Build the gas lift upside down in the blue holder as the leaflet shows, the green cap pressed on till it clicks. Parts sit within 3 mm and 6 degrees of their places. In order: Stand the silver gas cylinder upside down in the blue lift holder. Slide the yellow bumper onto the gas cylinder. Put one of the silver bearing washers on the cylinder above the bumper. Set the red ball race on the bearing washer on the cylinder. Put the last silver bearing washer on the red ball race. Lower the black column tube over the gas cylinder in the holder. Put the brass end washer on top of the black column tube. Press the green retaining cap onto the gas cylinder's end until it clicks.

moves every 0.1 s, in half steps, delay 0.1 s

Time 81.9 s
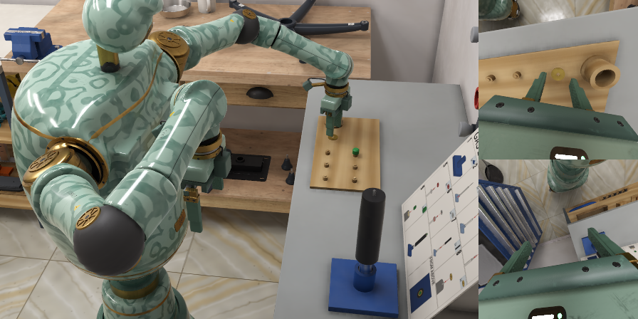C536 R480688468500600501528499596110e452643401 L561767643500600499550501587046e496680643

hold
hold
hold
L500498497
hold
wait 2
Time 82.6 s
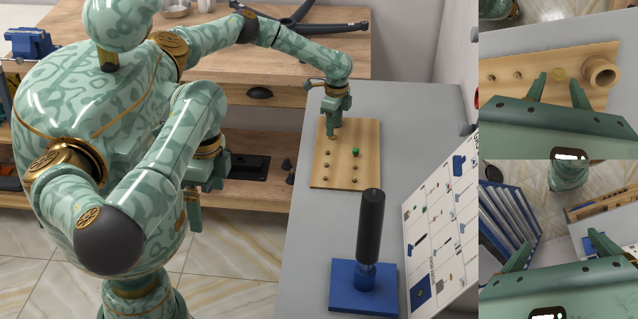C536 R480688468500600501528499596110e452643401 L561767642500600499550501587046e496680643

L498510499501502498500
L498518499
L497522500
L499520502
L500518500
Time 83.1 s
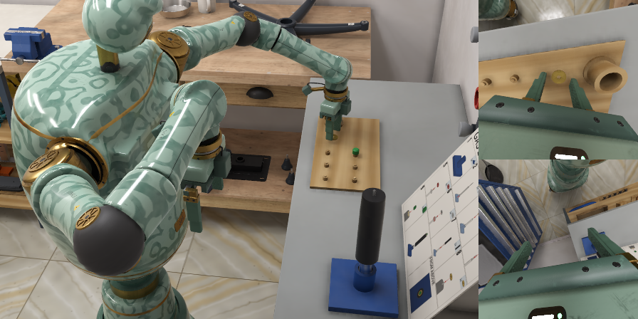C536 R480688468500600501528499596110e452643401 L560771642500600500551500586046e496682643

L500512500
L498506499
L498502499502500501497
L500502500502500501460
L499502502500500500460
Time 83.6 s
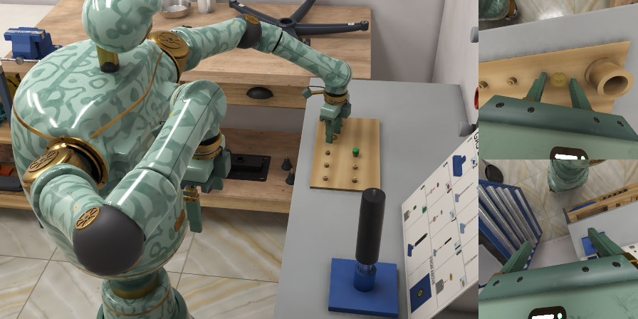C536 R480688468500600501528499596110e452643401 L560773642500600500551500586029e497683641

L499502502500500500490
L499502502500500500490
L499500502500500500490
L499492502
L499482502
L500472500
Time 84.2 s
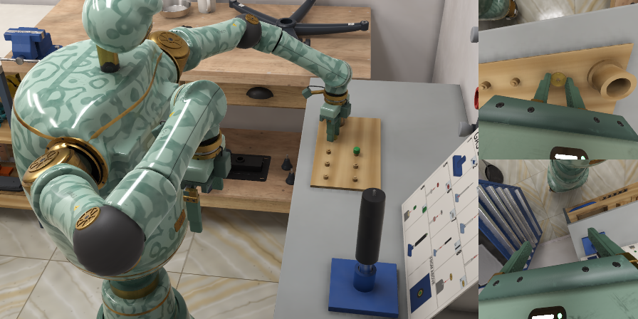C536 R480688468500600501528499596110e452643401 L560772642500600500550500586029e496682642

L500472500
L500482500
hold
hold
hold
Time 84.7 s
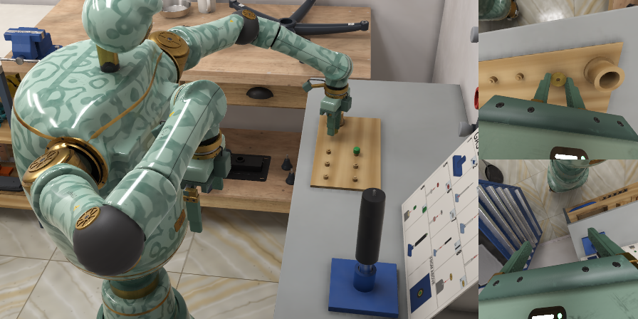C536 R480688468500600501528499596110e452643401 L560767642500600500550500586029e496681643

L498486480
L499472460
L499460445e499478504
L499454435
L500446422
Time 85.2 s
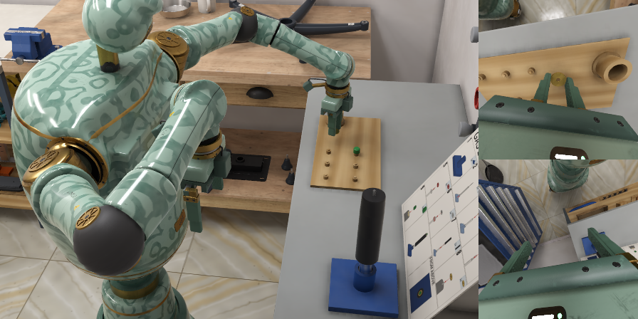C536 R480688468500600501528499596110e452643401 L560761633500600500550500586029e495677644

L500442415
L502440413
L500442412
L498444411
L500444409
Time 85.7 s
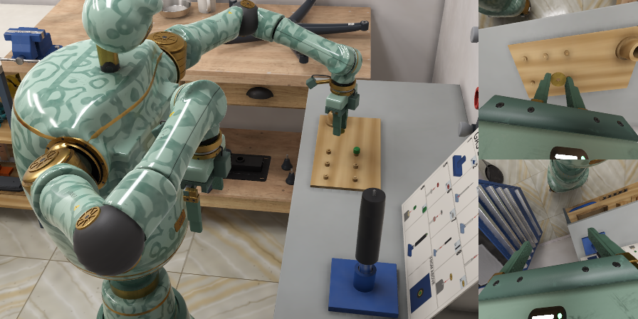C536 R480688468500600501528499596110e452643401 L560745609500600500550500586029e499673642

L501446408
L501450408
L499452406
L501452405e541474456
L501452405
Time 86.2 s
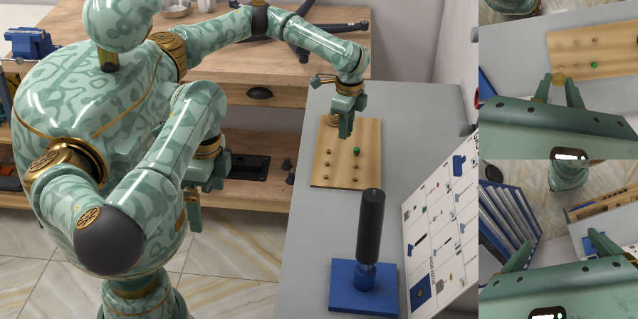C536 R480688468500600501528499596110e452643401 L560731584500600500551500586029e509669632

L501454405500498500500
L499454406
L499454406
L499454403
L499454403
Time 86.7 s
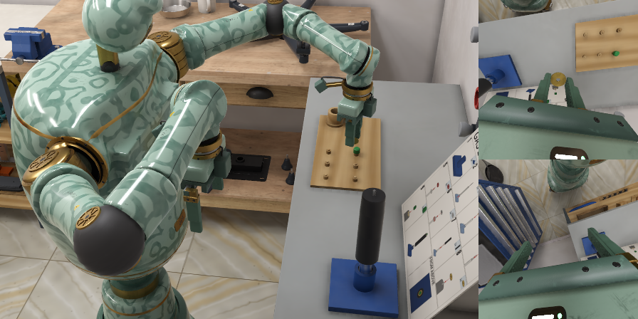C536 R480688468500600501528499596110e452643401 L560719558499600500550500587029e520661615

L501454405
L499454406
L498456405
L499458403
L499458403
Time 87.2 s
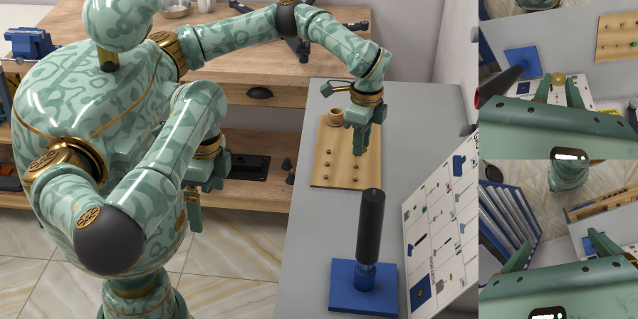C536 R480688468500600501528499596110e452643401 L560707532499600501550500587029e526653592

L499458403
L499462403
L498466405
L499470413
L500474428
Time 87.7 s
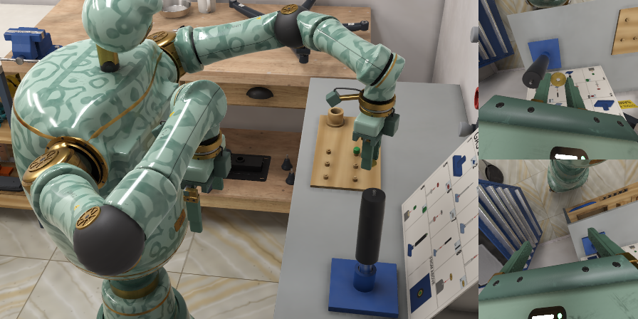C536 R480688468500600501528499596110e452643401 L560696505499600501550500587029e523648564

L500482443
L499488460
L499494479
hold
hold
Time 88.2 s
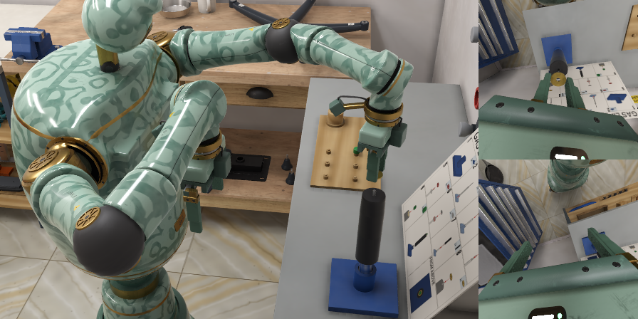C536 R480688468500600501528499596110e452643401 L560693493499600500550500587029e520648552

hold
hold
L502514501
L503530503
L502538504
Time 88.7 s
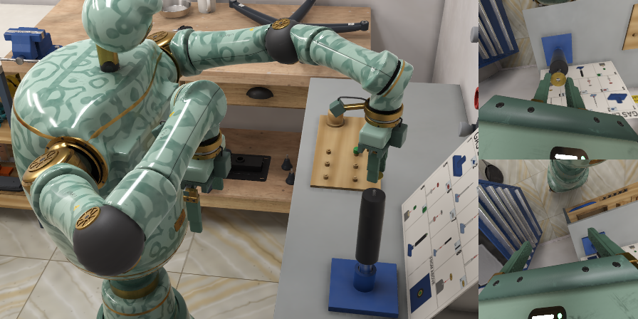C536 R480688468500600501528499596110e452643400 L560695494499600500550500587029e520650553

L500536503
L499526502
L500514500
L498510499
L498510499
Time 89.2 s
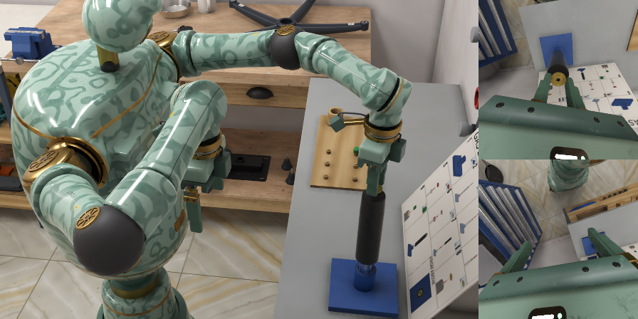C536 R480688468500600501528499596110e452643400 L560702494499600500550500587029e522653554

L499512502
L499514502
L499510502
hold
L500500500
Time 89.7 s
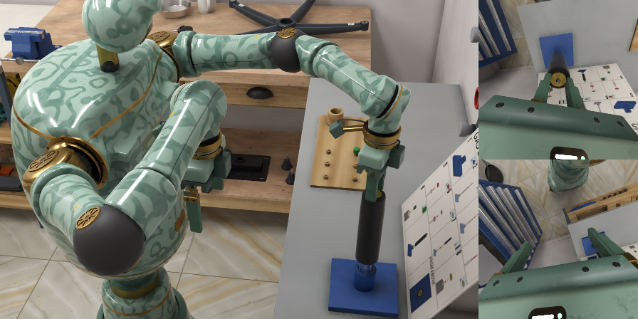C536 R480688468500600501528499596110e452643400 L560706494499600500550500587029e522654555

hold
L500500500500500500513
hold
L499498502
hold
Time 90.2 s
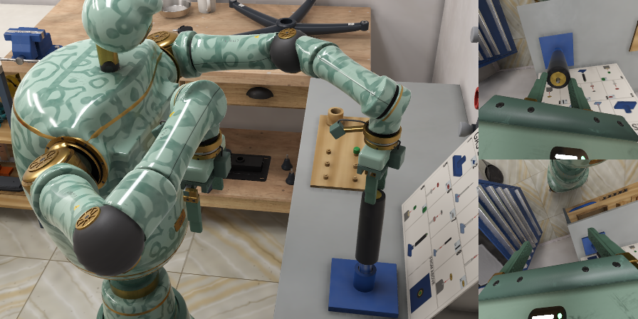C536 R480688468500600501528499596110e452643401 L560706494499600500550500587042e522655555

L499494502
L499478504
L500462516
L502468545
L503486575
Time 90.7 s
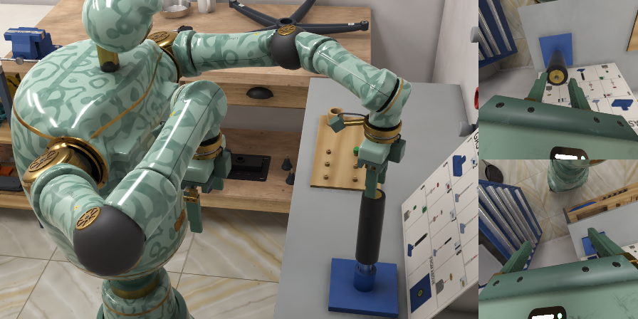C536 R480688468500600501528499596110e452643401 L560701495499600500550500587042e522652556

L505506595
L506520603500502500497
L507532604
L507538602e501516594
L508544597
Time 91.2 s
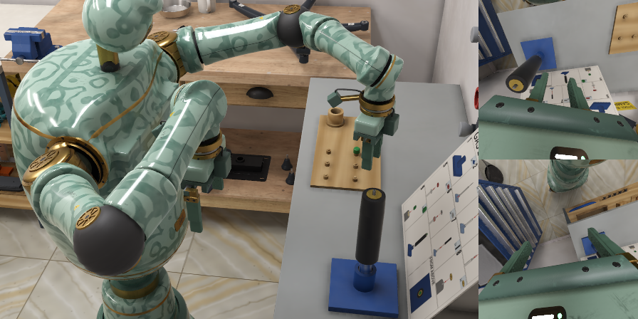C536 R480688468500600501528499596110e452643400 L562704520500600500551500586039e526653582

L509548596500500503496
L509552593
L510556591
L510556591
L509556590
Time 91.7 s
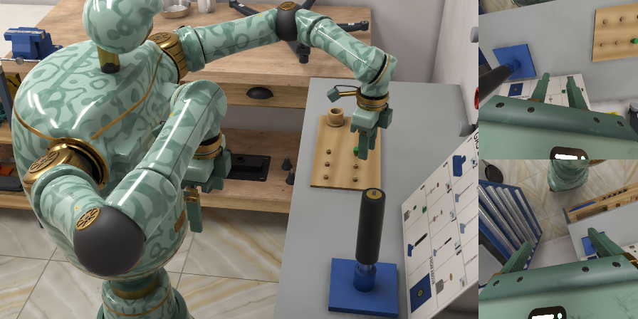C536 R480688468500600501528499596110e452643400 L565718546499600500551501586035e524661605

L509556590
L510556591501498498500
L510554591
L507552592
L507552592
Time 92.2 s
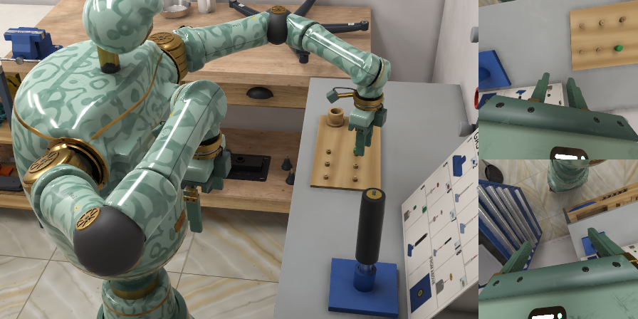C536 R480688468500600501528499596110e452643401 L569735573500600500550500587035e515672623

L510554591
L509556590
L509556590
L510554589500500500500
L508554587
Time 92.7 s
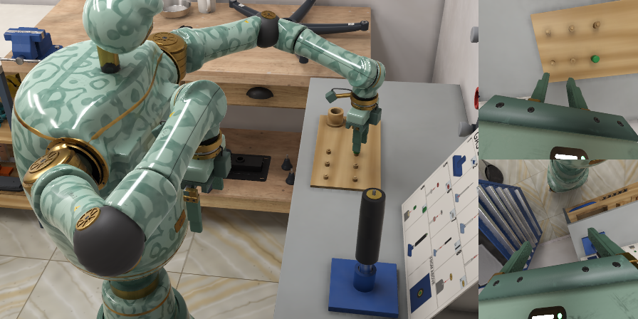C536 R480688468500600501528499596110e452643401 L571749596500600500550500587035e510677630

L506550578
L507542568e496510502
L506530552
L504520537
L500512518
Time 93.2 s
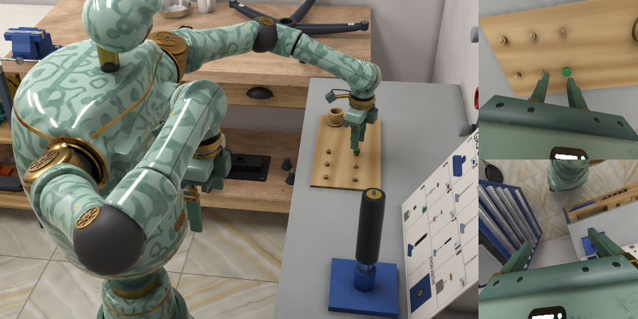C536 R480688468500600501528499596110e452643401 L574762616500600500550501587035e508682632

hold
hold
hold
L500508503
L503518505
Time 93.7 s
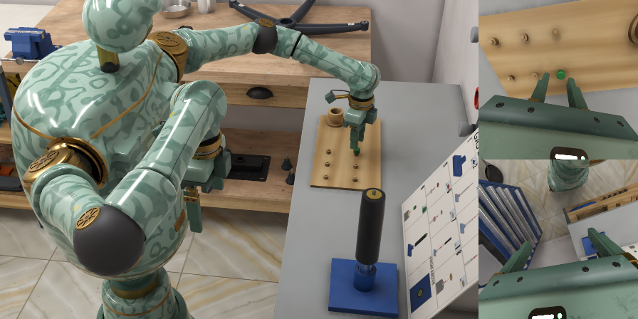C536 R480688468500600501528499596110e452643401 L574763618500600500550500587035e508682632

L503524505
L500526503
L499520502
L499514502
L500506500
